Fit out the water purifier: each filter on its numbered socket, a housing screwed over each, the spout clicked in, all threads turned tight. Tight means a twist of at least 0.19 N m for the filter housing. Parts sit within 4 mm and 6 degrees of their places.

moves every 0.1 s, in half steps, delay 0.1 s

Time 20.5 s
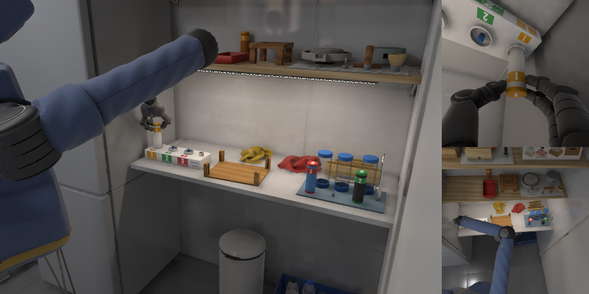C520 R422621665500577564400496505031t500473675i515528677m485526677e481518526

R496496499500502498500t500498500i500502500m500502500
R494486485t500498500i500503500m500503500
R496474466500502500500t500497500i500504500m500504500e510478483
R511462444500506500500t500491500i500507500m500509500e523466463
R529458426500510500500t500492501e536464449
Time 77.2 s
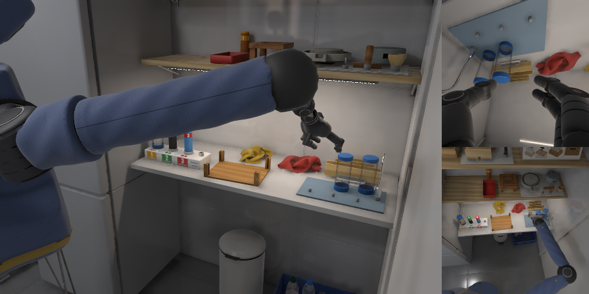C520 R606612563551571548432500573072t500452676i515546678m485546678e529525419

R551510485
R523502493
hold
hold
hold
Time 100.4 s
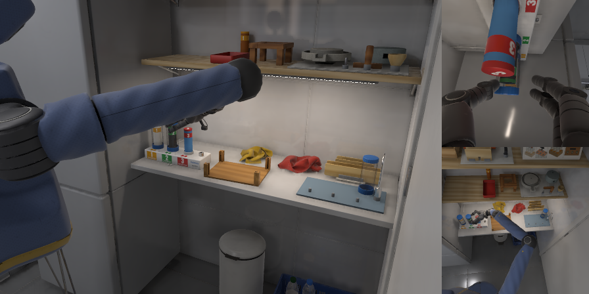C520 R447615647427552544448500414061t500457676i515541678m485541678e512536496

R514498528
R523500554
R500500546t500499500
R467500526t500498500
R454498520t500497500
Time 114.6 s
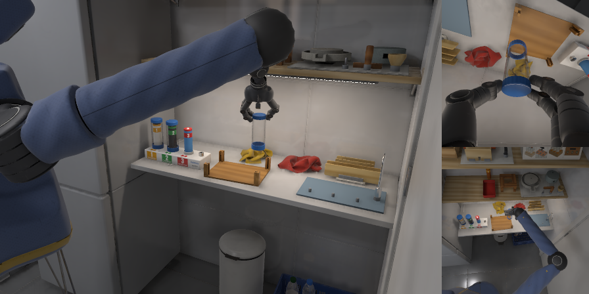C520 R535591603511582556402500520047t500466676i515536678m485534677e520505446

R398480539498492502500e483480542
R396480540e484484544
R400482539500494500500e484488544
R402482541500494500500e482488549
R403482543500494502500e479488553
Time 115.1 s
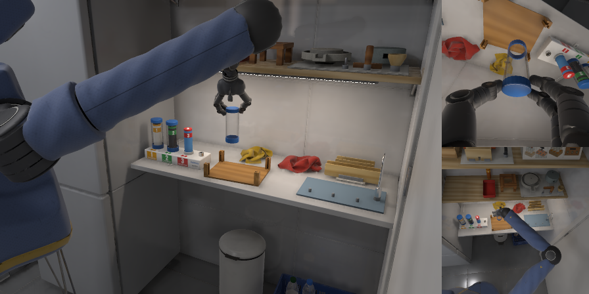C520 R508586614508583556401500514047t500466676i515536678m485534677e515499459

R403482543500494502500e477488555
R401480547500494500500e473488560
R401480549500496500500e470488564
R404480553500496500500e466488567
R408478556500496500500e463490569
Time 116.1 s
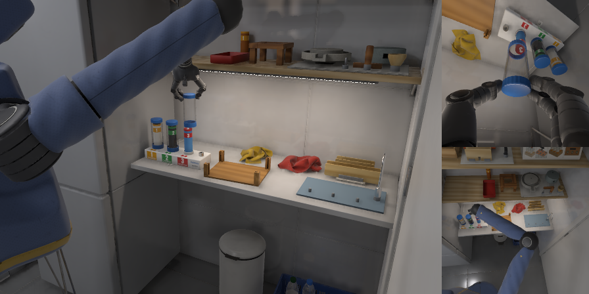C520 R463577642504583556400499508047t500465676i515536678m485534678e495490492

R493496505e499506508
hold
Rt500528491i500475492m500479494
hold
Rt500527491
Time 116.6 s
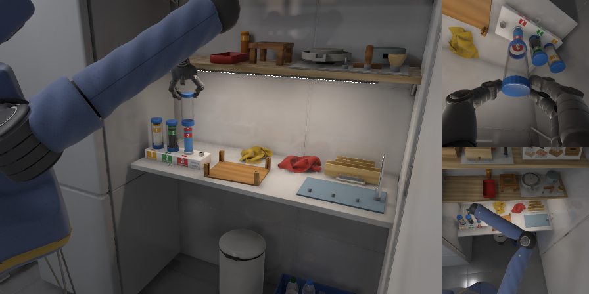C520 R462577643504583556400499508047t500465676i515536678m485534678e495490492

R496498502i500475493
hold
hold
hold
R496518502500496500500
R497540506500490500500
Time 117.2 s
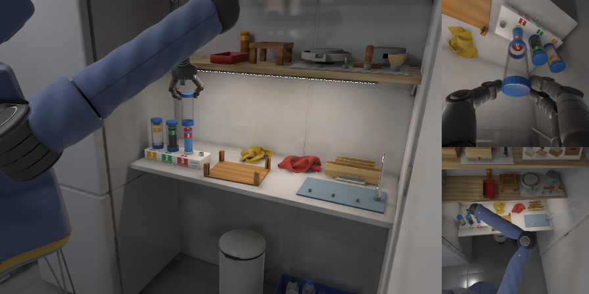C520 R462578644503583556400499508047t500465676i515536678m485534678e495492493

R499554506500484500500
R500554502500478500500e524540499
R498556498502476500500e524540499
R498554498502476500500e524542499
R500554500500476500500
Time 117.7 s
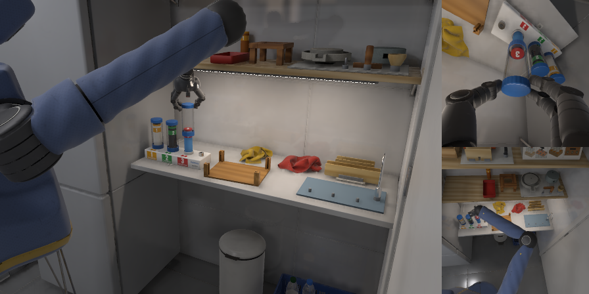C520 R462594644493583556401499489047t500465676i515536678m485534678e501502493

R498554502500476500500
R498550500500482500500
R498538500500490500500
R496528499
R494522499502504500500
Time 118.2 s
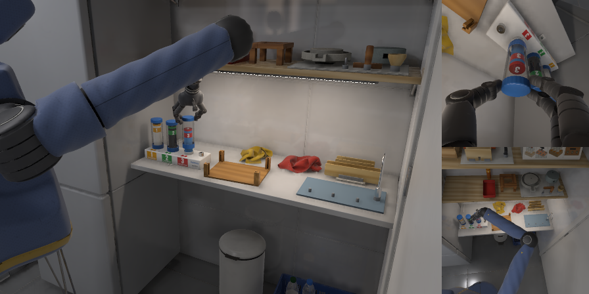C520 R463607644484583554404499474047t500465676i515536678m485534678e505510494

R496514501500514500500e499510508
R496508501500522500500e493500511
R494504501500524500500
R494504499500524500500
R496504501500526500500
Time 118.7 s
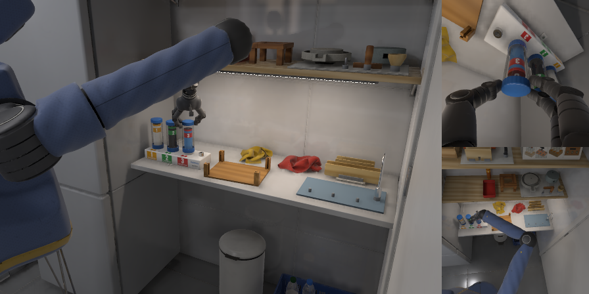C520 R462611644493583556401499489047t500465676i515536678m485534678e503511496

R496502501500526500500
R496502501500524500500
R496502501498524500500
R496502501498526500500
R496502501500524500500
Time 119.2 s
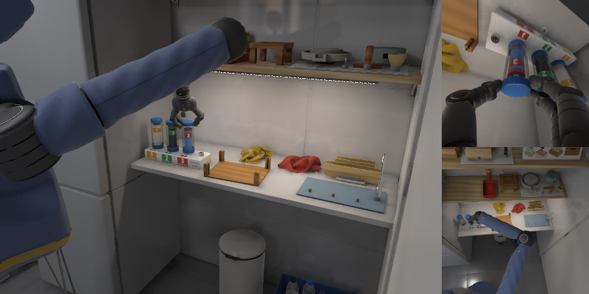C520 R462611644506583556401499513047t500465676i515536678m485534678e500509501

R496502501500514500500
hold
hold
R498500500t500521494i500481495m500484496
R498498500500502500500t500507499i500493499m500494499
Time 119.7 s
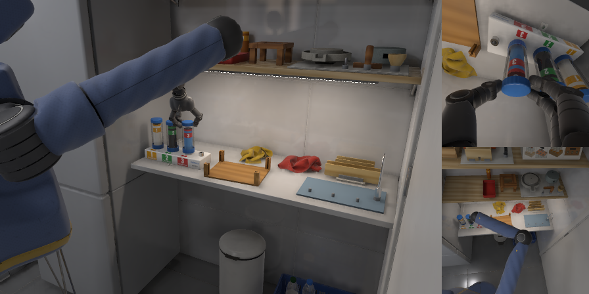C520 R462611644511583555402499522047t500465676i515536678m485534678e498509503

R498498500500500500500t500499500i500501500m500501500e500500500
R498498500502494500500t500498500i500502500m500502500e505502495
R498500498510484499500t500497500i500503500m500503500
R499502496518474498500t500496500i500504500m500504500
R501506494528458500500t500494500i500505500m500505500
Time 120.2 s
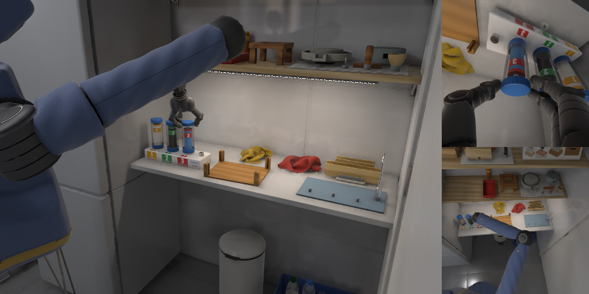C520 R462611644506579562401499511055t500461676i515539678m485537678e503511497

R501508492538444501500i500502500e588584400
R507506489543438505500t500497500i500501500m500503500e587600392
R507504491541438509500e573612408
R513504488534438512500e552604433
R519504488524438511500e531580460
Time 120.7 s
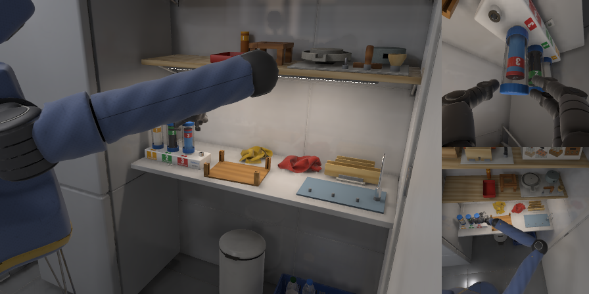C520 R463613642465554576409500458063t500456676i515542678m485541678e522534475

R523500489515440508500e510550497
R525498493507442505500e493524527
R522498497502452502500
R516498500500464500500
R506496499500480500500
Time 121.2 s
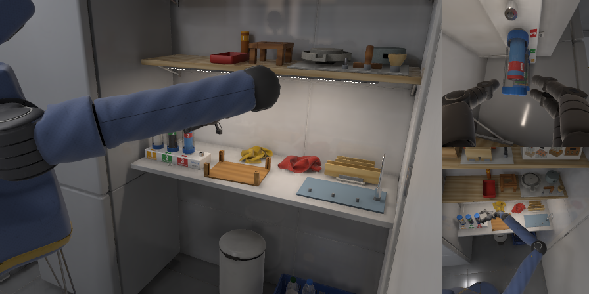C520 R469614640431548555438500422063t500456676i515542678m485541678e520539480

R500494500
hold
hold
R506498513
R512500527
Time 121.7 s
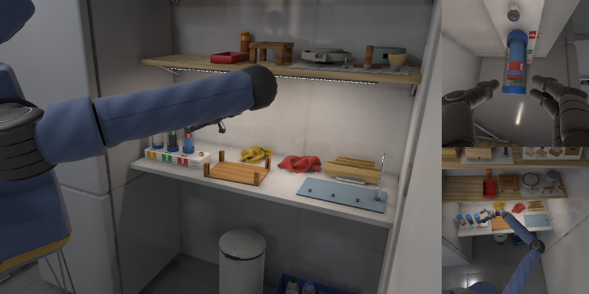C520 R470613640429547553440500420063t500456676i515542678m485541678e520539482

R491500527
R464498521
R454498522
R457498528m500495500
R464498535i500497500m500495500
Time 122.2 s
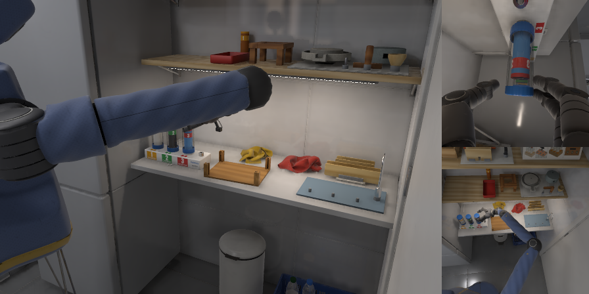C520 R463613647429547552441500419066t500456676i515546678m485543678e517540488

R466500535i500495500
R461500497m500499500e498498502
R458498459i500493499m500501500
R492496457i500498500
R527496474i500501500
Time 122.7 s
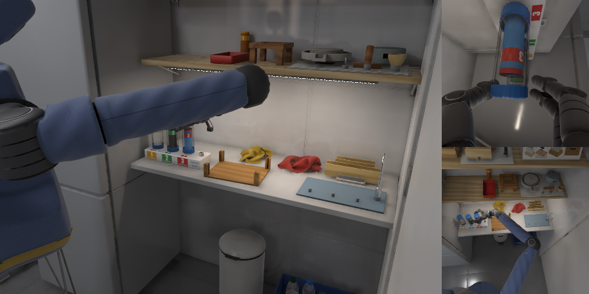C520 R456613645430547553440500420065t500453677i515540678m485541678e517539487

R538500481t500504500
R539500475i500501500
R530498464t500506500
R523498463t500507499
R530498498
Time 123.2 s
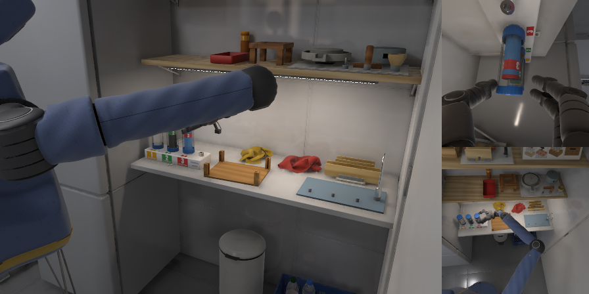C520 R466614637430547553440500420065t500454677i515542678m485541678e521539479

R533498540t500506499
R504500548t500501500
R470500530t500498500
R456498522e487504528
R459498525m500495500e486504530
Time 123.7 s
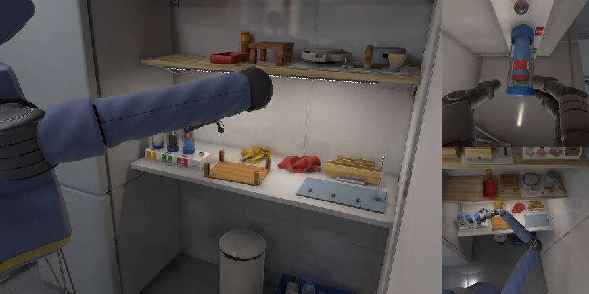C520 R465614645429547552441500419064t500458676i515545678m485545678e517540487

R464498535t500499501m500495500e483508537
R466500535i500495500m500497500
R463500497m500499500
R460498459i500493500m500501500
R492496457i500498500
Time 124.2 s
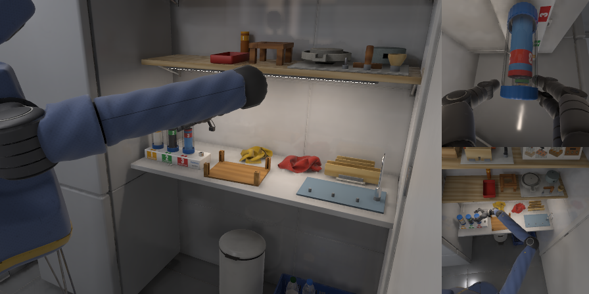C520 R456614647430548553440500420062t500457677i515541678m485541678e517540488

R527496476i500501500
R538500481t500503499
R537500475t500505499
R529498462
R523498461t500506499e512496470
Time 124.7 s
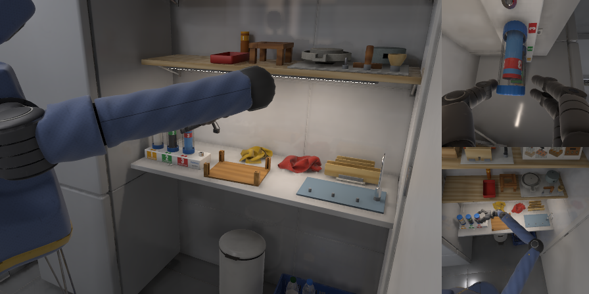C520 R465614640430547553440500420066t500453677i515542678m485542678e520540481

R530498498t500507499
R533498540t500506499
R504502546t500501500
R472500530t500498500
R459496523
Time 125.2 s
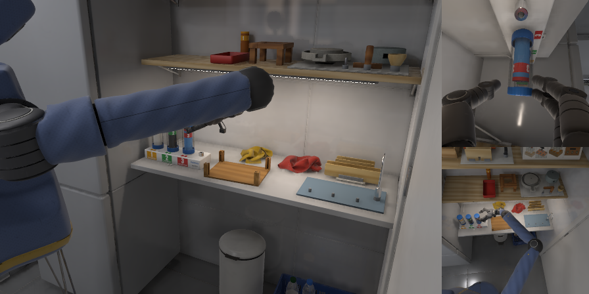C520 R468614644429547552441500419063t500459676i515543678m485546678e518540486

R459498527m500495500
R462498535m500495500
R466498533i500495500
R463498497i500493499m500499500
R460498459i500493499e515494472
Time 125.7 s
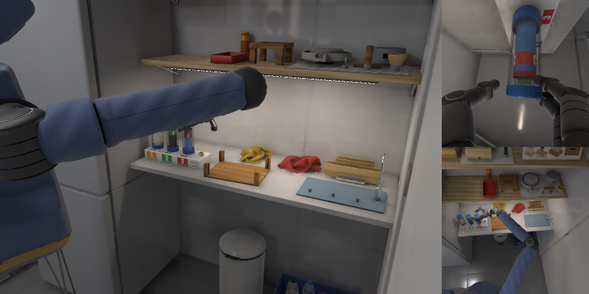C520 R458615650429548552440500420062t500457676i515543678m485541678e515541491

R493496459i500498500m500501500e515496472
R527498474i500501500e510504483
R540500481t500503500e510508483
R537500475e511506478
R529500462t500505500e514502470
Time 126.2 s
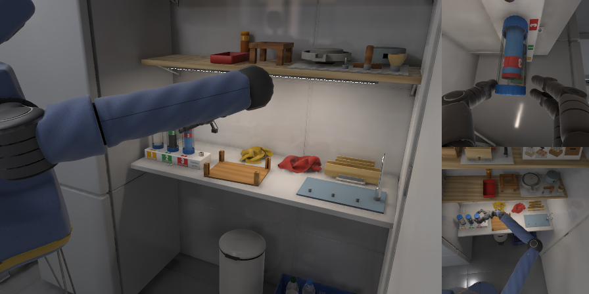C520 R463614642429547553440500420066t500453677i515541678m485542678e519540483

R521498457t500506500e516498464
R508498471t500507500
R499498492
Rt500505499
Rt500505499
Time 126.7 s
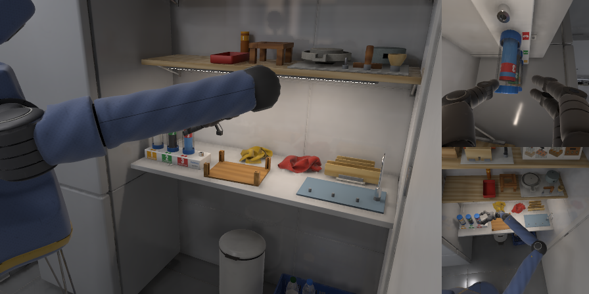C520 R466614636430547553440500420063t500456677i515542678m485542678e521539478

R499498504
R515498526
R528498549
R504500546t500499500
R472500530t500497500
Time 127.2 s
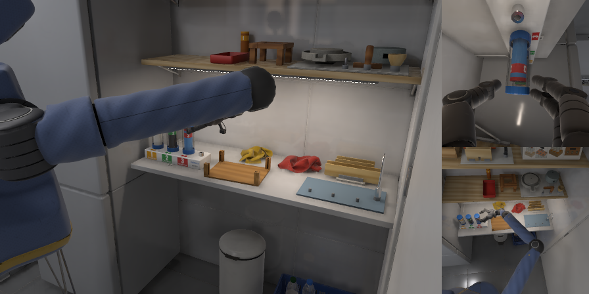C520 R470615643429547552441500419060t500460676i515542678m485544678e518541485

R459498523
R459498527t500497500m500495500
R464498535m500495500
R466500533i500494500
R461500497i500492500m500499500e498496502
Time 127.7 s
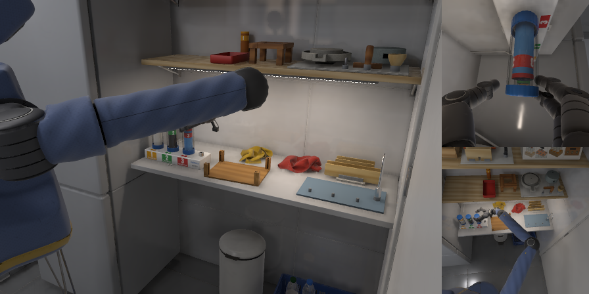C520 R460615651429548552441500420065t500457676i515547678m485541678e515542492

R460498459i500492500e515494472
R492496457i500498500m500501500e516500470
R527498476i500501500
R540500481t500503500
R537500475t500505500
